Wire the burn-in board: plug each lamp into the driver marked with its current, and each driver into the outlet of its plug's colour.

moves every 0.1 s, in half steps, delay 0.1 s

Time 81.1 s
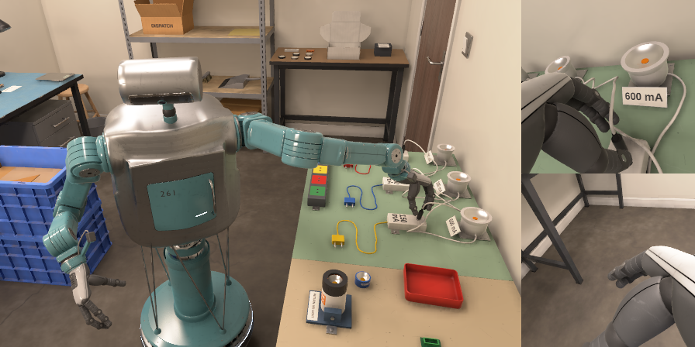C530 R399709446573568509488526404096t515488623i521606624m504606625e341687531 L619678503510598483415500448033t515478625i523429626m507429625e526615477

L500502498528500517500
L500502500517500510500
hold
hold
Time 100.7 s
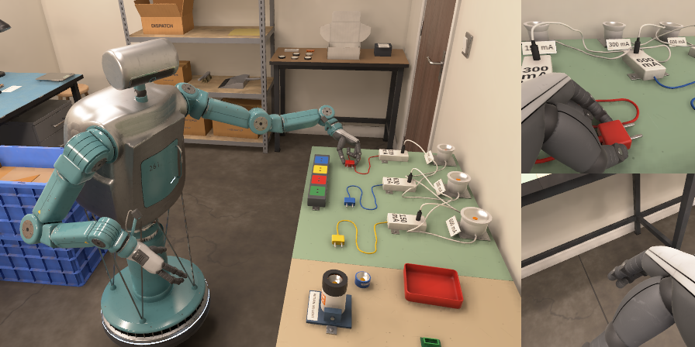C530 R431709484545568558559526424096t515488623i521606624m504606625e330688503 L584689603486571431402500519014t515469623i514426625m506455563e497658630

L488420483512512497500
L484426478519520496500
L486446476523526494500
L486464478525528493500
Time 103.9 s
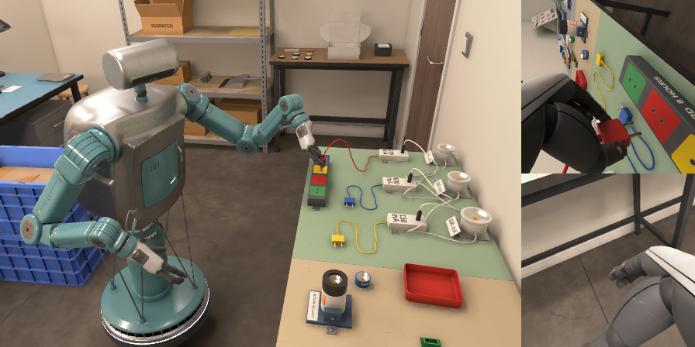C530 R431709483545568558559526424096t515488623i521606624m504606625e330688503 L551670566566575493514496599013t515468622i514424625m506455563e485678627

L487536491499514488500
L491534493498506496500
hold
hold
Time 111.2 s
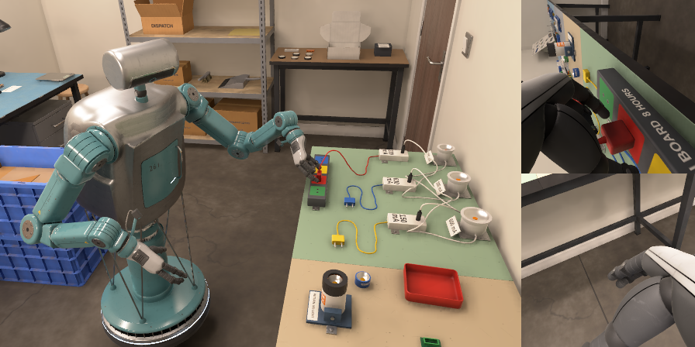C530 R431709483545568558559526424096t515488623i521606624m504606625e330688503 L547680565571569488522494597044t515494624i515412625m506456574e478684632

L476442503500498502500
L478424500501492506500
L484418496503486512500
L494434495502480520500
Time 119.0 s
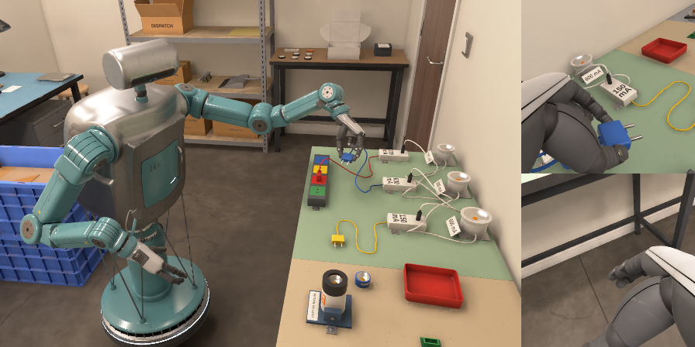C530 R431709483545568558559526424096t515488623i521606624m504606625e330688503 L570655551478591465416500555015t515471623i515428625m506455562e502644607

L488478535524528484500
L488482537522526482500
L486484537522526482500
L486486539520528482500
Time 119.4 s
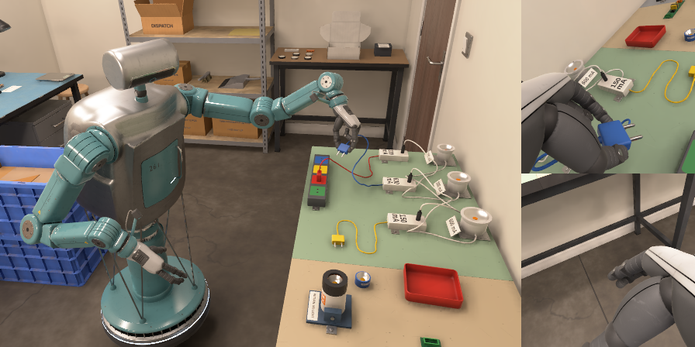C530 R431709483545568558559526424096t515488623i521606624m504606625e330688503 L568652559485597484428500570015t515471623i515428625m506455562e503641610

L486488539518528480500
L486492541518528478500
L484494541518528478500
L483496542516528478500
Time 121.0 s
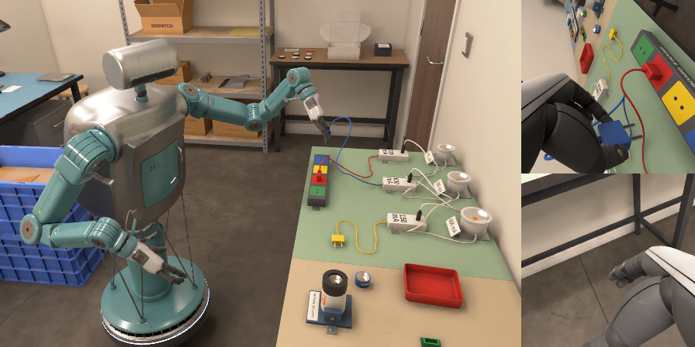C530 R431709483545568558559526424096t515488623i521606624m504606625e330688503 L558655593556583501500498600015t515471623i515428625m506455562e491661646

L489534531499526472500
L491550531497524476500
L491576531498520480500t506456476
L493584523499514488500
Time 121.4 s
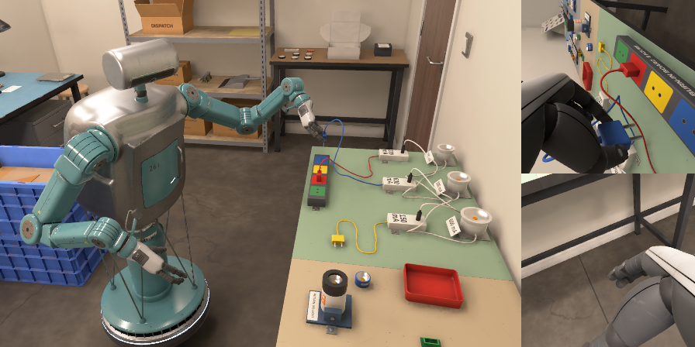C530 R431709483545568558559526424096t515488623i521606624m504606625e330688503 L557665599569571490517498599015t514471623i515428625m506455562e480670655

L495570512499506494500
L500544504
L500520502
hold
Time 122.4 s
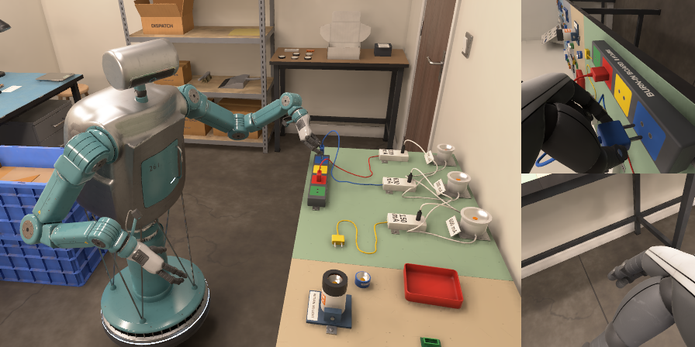C530 R431709483545568558559526424096t515488623i521606624m504606625e330688503 L556677601570570486520500598015t514471623i515428625m506455562e474675656

L500510500
L500508500
L500508500e497508494
L500510502498500502500
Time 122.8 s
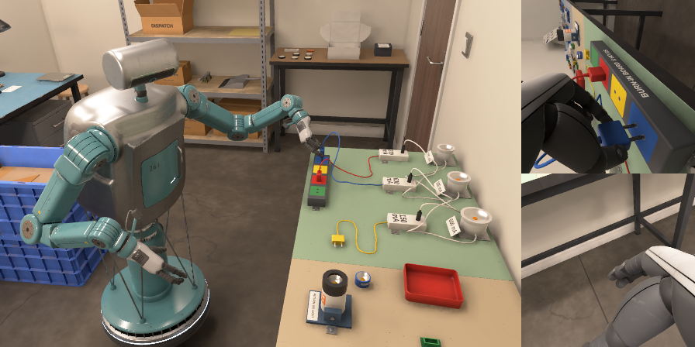C530 R431709483545568558559526424096t515488623i521606624m504606625e330688503 L556678601570570485520501598015t513471623i515428625m506455562e474676656

L500510502496500502500
hold
hold
hold
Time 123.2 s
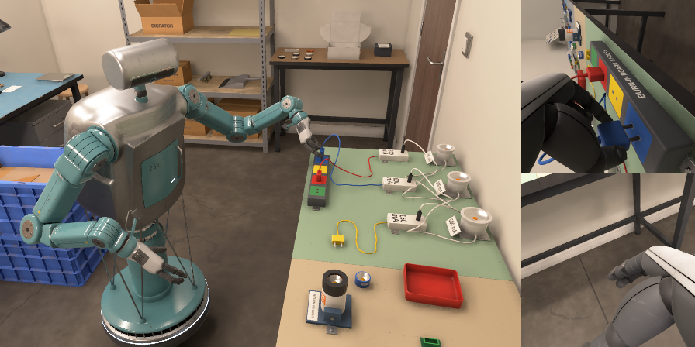C530 R431709483545568558559526424096t515488623i521606624m504606625e330688503 L556679601569570484520503598015t513471623i515428625m506455562e473677656

L500508498
L500514498t509456476i511556465
L502520500
L502524500496502502500
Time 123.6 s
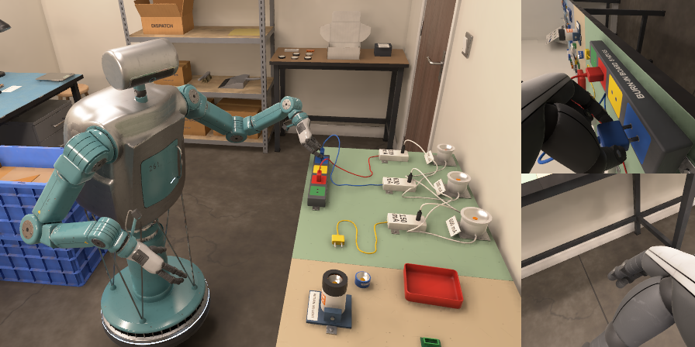C530 R431709483545568558559526424096t515488623i521606624m504606625e330688503 L556680601570570484520503598014t512471622i515427624m506455562e472678656

L502528502492502503500
L502532502491500505500
L500528502492500503500
L502534502491502505500
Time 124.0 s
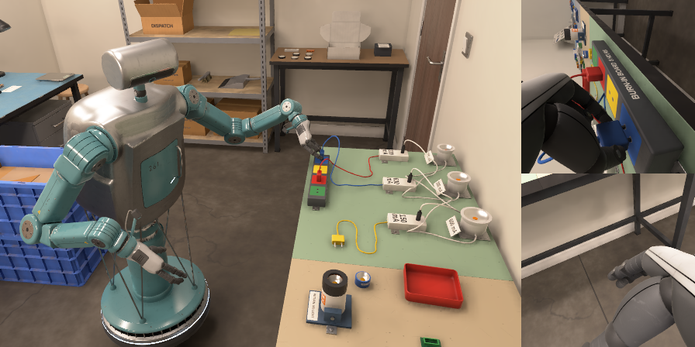C530 R431709483545568558559526424096t515488623i521606624m504606625e330688503 L556682602570569480519509598014t511470622i514427624m506455562e470680655

L502538502489502505500t510455474i511555469
L502536504489502505500
L500530502491500505500
L502528500
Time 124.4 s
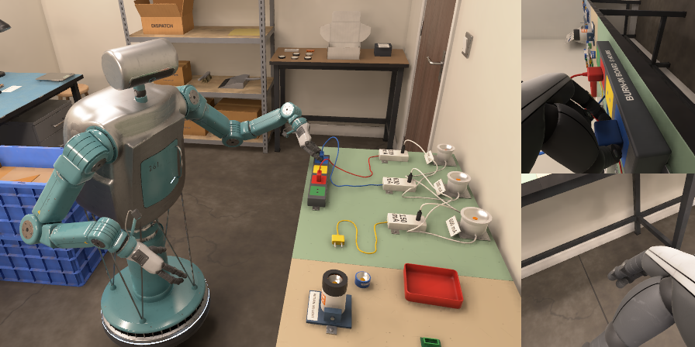C530 R431709483545568558559526424096t515488623i521606624m504606625e330688503 L556685603569568474519518596012t508466621i514423624m506455562e468682654

hold
hold
Lt513461477
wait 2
L501518494512502501500
L501512490522502500500
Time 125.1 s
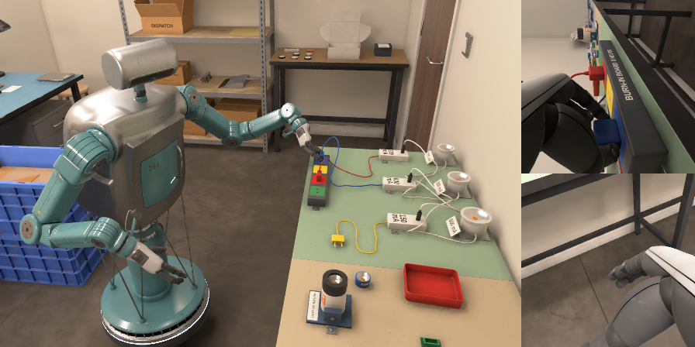C530 R431709483545568558559526424096t515488623i521606624m504606625e330688503 L556685603569568474519518596011t508465620i514422624m506455562e468682654

L501504488524502501500
L501498488522502500500
L501494488516502500500
L501492490512502499500t508457475i511557471
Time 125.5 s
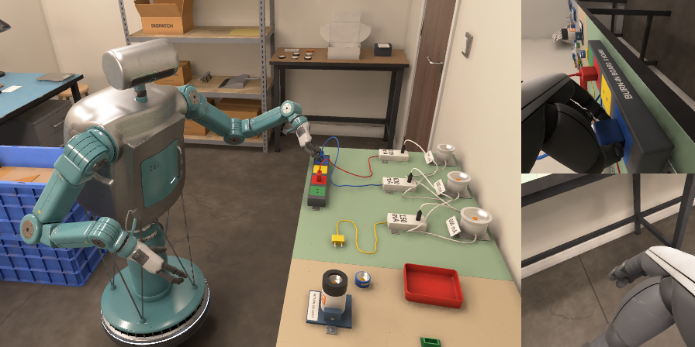C530 R431709484545568558559526424096t515488623i521606624m504606625e330688503 L556684602569570483520504598013t513468622i514424624m506455562e471679656

L499494490508500499500
L499494492506500499500t506455472
hold
hold
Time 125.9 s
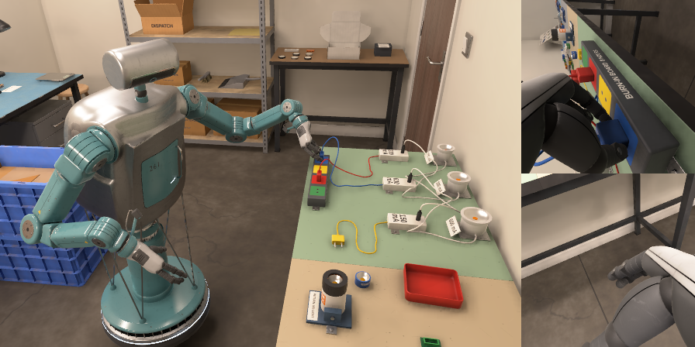C530 R431709484545568558559526424096t515488623i521606624m504606625e330688503 L556683602569571486520499598014t515470623i515426624m506455562e472678656

hold
L500500498500500500500
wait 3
L500500500500500500500t505455472
hold
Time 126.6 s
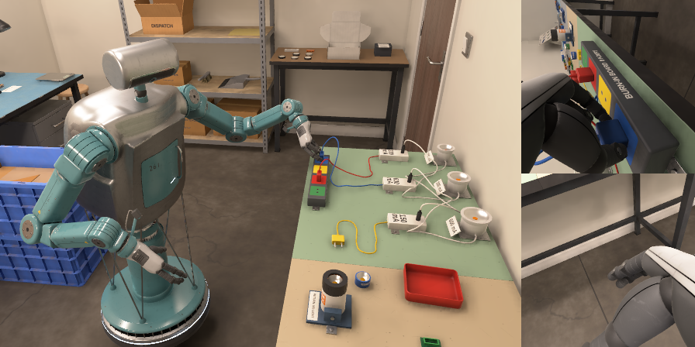C530 R431709483545568558559526424096t515488623i521606624m504606625e330688503 L556683602569571486520500598014t514469623i515426624m506455562e472678656

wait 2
Lt504456474i510554473
Lt500477491i504529493
Lt501500500i500500501
Lt500501500i500499500
Lt500500499i500498499
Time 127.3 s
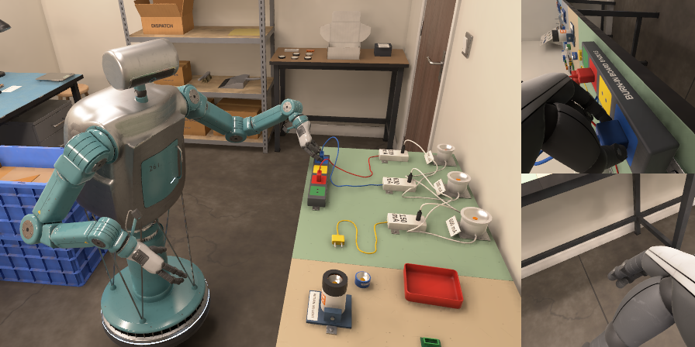C530 R431709483545568558559526424096t515488623i521606624m504606625e330688503 L556683602569571485520500598016t514471623i514425625m506455562e472678656

Lt500500499i500498499
Lt500502500i500497500
Lt500514501i500490501m500501505
Lt501523501i501485501m500502507
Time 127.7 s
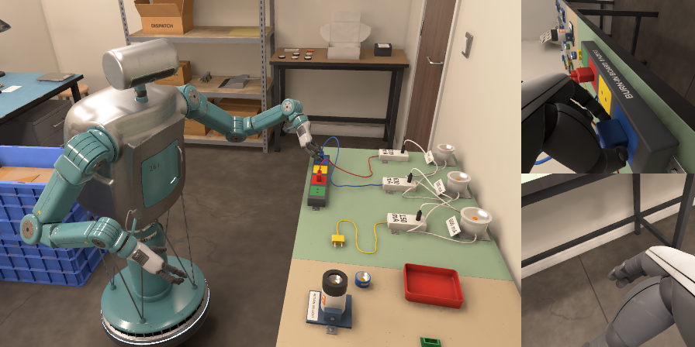C530 R431709483545568558559526424096t515488623i521606624m504606625e330688503 L556683602569571486520500598023t514475623i514419624m506456563e472678656

Lt501519501i501488501m500502508
Li501495501m500500506
Li500501500m500499505
Li500504500
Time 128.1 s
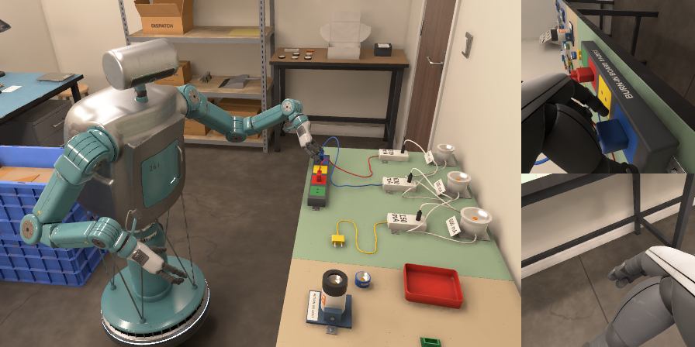C530 R431709483545568558559526424096t515488623i521606624m504606625e330688503 L556683602569571486520500598046t515494624i515408626m506457572e472678656

L500498498i500504500
L499496494500500498500i500503500
L497494494
L494496497
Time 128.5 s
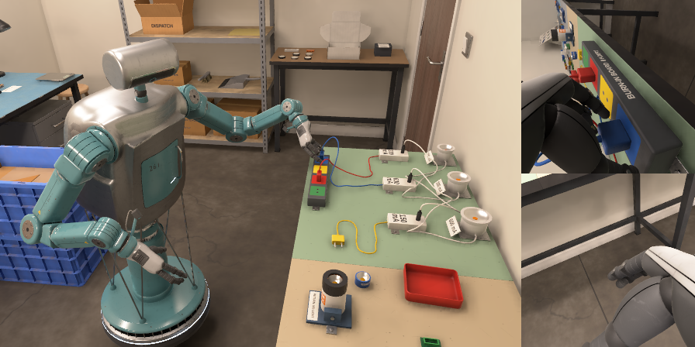C530 R431709483545568558559526424096t515488623i521606624m504606625e330688503 L556682601570570486520499598045t515494624i515413625m506456574e472678656

L488492503
L479486504
L476470503
L476454501
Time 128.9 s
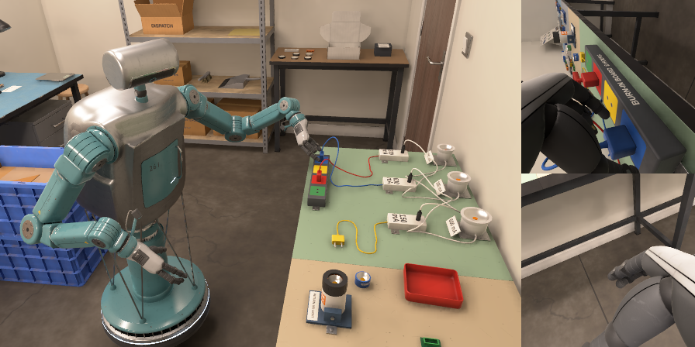C530 R431709483545568558559526424096t515488623i521606624m504606625e330688503 L553679601570570486520499598045t515494624i515413625m506456574e471677658

L475436489502498504500
L471420471503492508500
L476422457503486514500
L487442452502478522500e558464464
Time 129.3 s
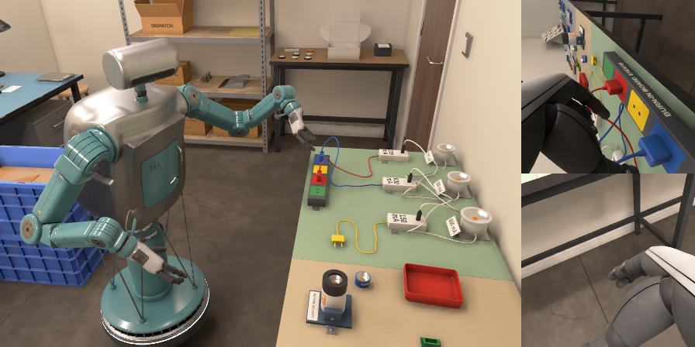C530 R431709483545568558559526424096t515488623i521606624m504606625e330688503 L547665597567574491515499599045t515494624i515413625m506456574e478671658

L497462451501474526500e558470450
L499472450501472528500
L502478448499472528500
L504480446497472526500
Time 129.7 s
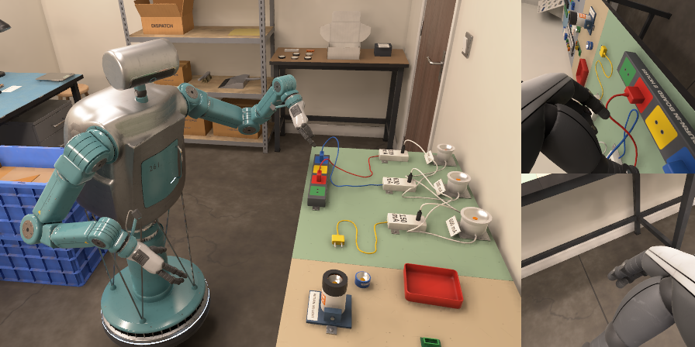C530 R431709483545568558559526424096t515488623i521606624m504606625e330688503 L546658587551586503495499600045t515494624i515413625m506456574e489664647

L508484443495472526500
L508486441495472526500
L509490439493472527500
L509490437491472525500
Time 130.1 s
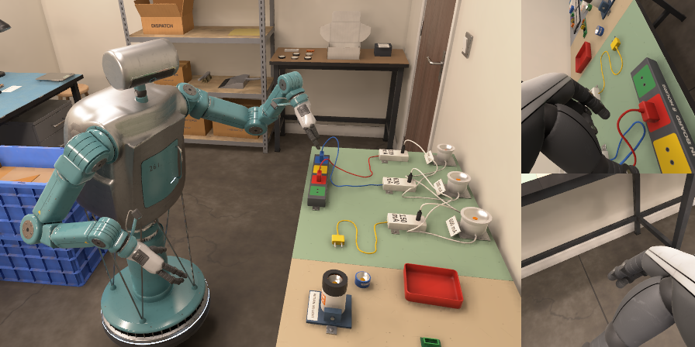C530 R431709483545568558559526424096t515488623i521606624m504606625e330688503 L547656575532594509475499597045t515494624i515413625m506456574e496659633

L511492435491472525500
L511494433491472525500
L513496431489472525500
L513498431488472523500
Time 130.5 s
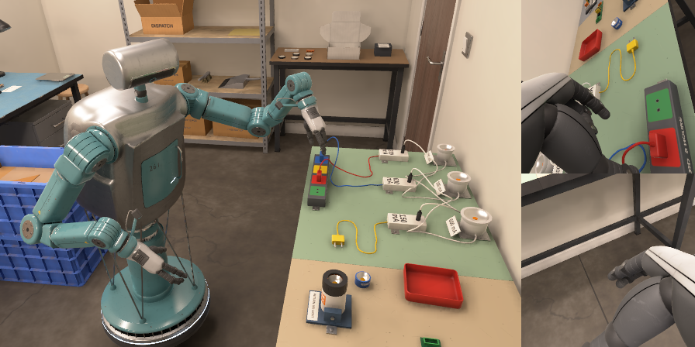C530 R431709483545568558559526424096t515488623i521606624m504606625e330688503 L548655561512599508456498590045t515494624i515413625m506456574e500654619

L513500433486472521500
L513502433484472520500
L513504431484472520500
L513504431482472520500
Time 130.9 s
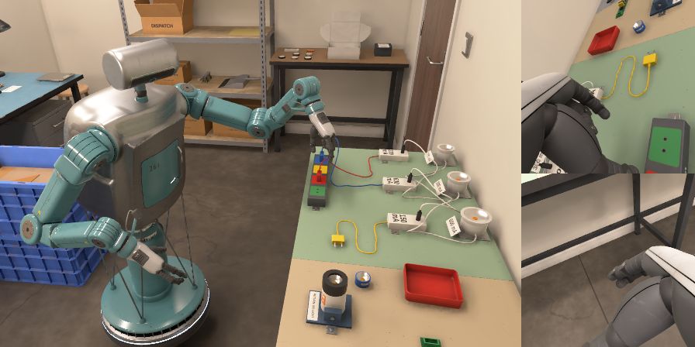C530 R431709483545568558559526424096t515488623i521606624m504606625e330688503 L550655546496600498439499579045t515494624i515413625m506456574e500651607

L513506433482472520500
L513508435480472518500e496490465
L511510437478472518500e495492475
L511512439478472516500e493498473
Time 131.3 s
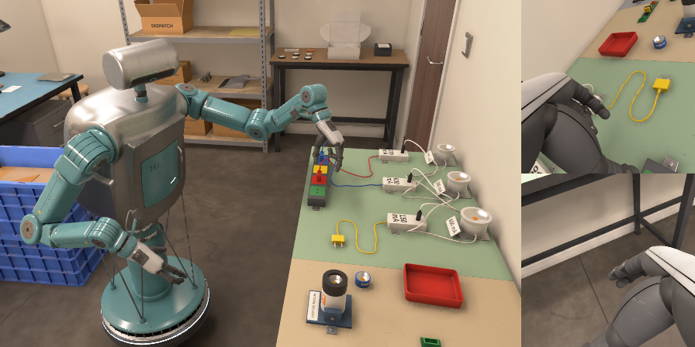C530 R431709483545568558559526424096t515488623i521606624m504606625e330688503 L552657532483597482425499566045t515494624i515413625m506456574e499648599

L510512443478472516500
L510516443476472514500
L512518447476472514500
L509520451477472512500
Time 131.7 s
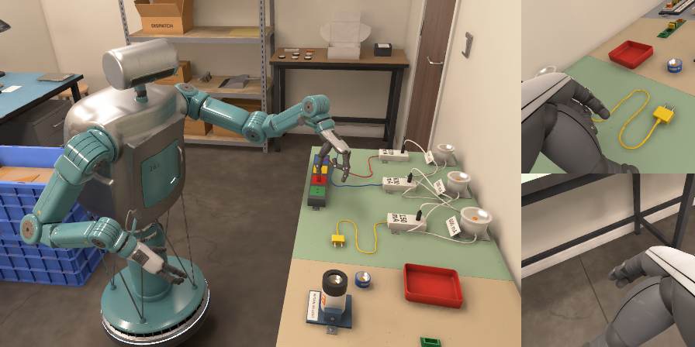C530 R431709483545568558559526424096t515488623i521606624m504606625e330688503 L554659519478590463413499550045t515494624i515413625m506456574e496649593

L507522452475472511500
L507526456475472509500
L506530458475472507500
L504534460473472507500
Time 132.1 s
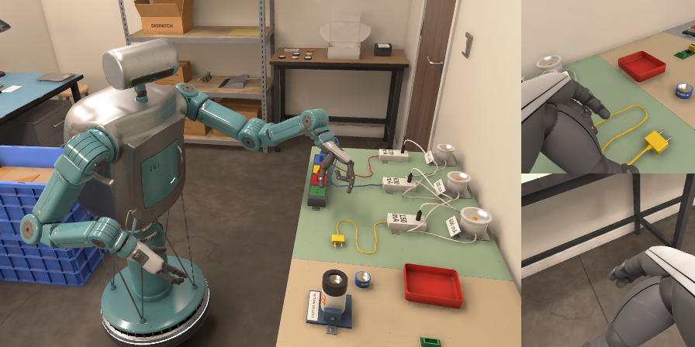C530 R431709483545568558559526424096t515488623i521606624m504606625e330688503 L556664509481581444405499531045t515494624i515413625m506456574e492656589

L504552460475474505500
L504574458481478504500
L504580466488486503500e482528496
L502566482e493518507
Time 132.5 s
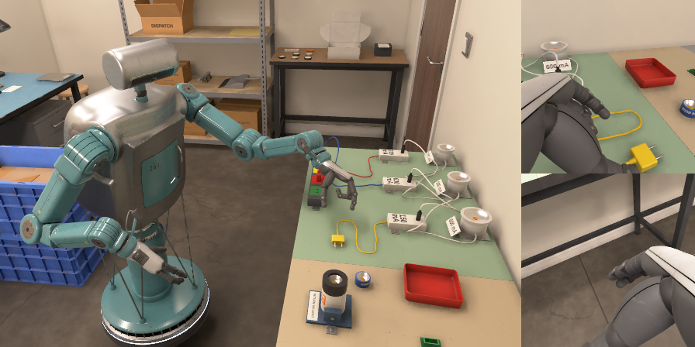C530 R431709483545568558559526424096t515488623i521606624m504606625e330688503 L557677501488571431401499517045t515494624i515413625m506456574e487663586

L502542496
hold
hold
hold
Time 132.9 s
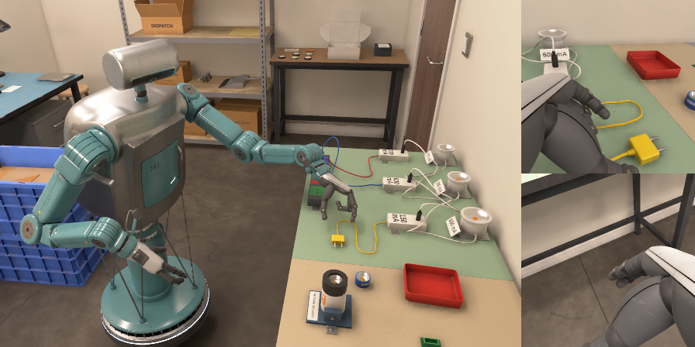C530 R431709483545568558559526424096t515488623i521606624m504606625e330688503 L557682500488571430401499516045t515494624i515413625m506456574e487665587

hold
L496514479t500495501i500503500
L494526459500502498500t500494501i500505500e500478480
L493534451i500505500e503470476
L496534459t500497500i500505500e501466474
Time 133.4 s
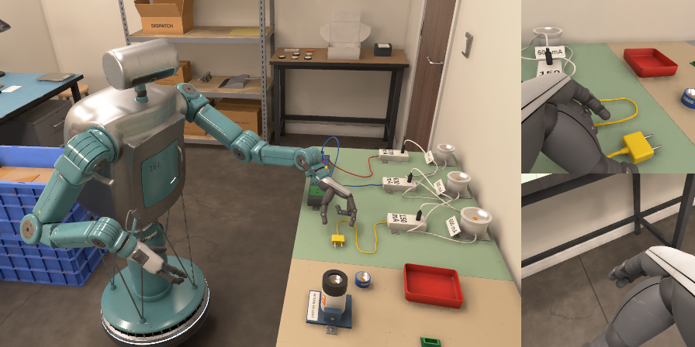C530 R431709483545568558559526424096t515488623i521606624m504606625e330688503 L556686495488571431401500517039t515490625i515416625m506456574e487661583

L497530470500502500500t500498500i500505500e497472474
L498522480t500498500i500505500e498478480
L499516490t500497500i500505500e499486488
L500510496t500497500i500505500e499492494
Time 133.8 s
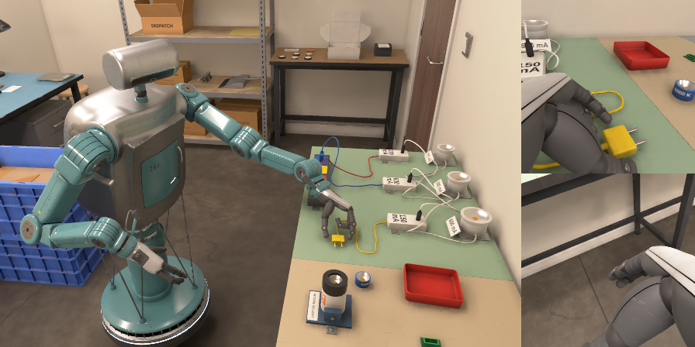C530 R431709483545568558559526424096t515488623i521606624m504606625e330688503 L555692489487571431402500518033t515487625i515422625m506456574e487656579

L500504498t500496500i500505500e498496498
Lt500496500i500505500e500498500
Lt500495500i500505500
Lt500495500i500505500
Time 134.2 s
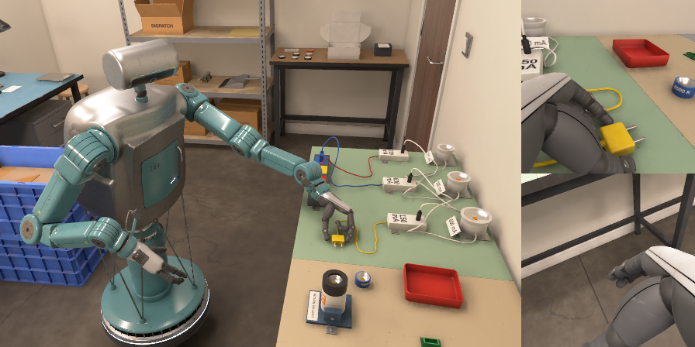C530 R431709483545568558559526424096t515488623i521606624m504606625e330688503 L555692489487571431402500518026t515484625i515428625m506456574e487655579

Lt500495500i500505500
Lt500495500i500505500
Lt500498500i500501500
Lt501478494i503521493m500500499
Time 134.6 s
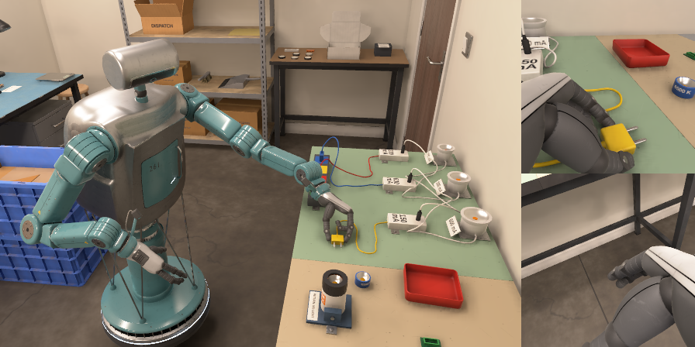C530 R431709483545568558559526424096t515488623i521606624m504606625e330688503 L555692489487571431402500518019t516479625i515432626m506456574e487655579

Lt504458483i507539481m500500497
Lt506446470i510550467
Lt506448471m500500497
Lt505452476i509547472m500500497
Lt504463484i508546477m500500497
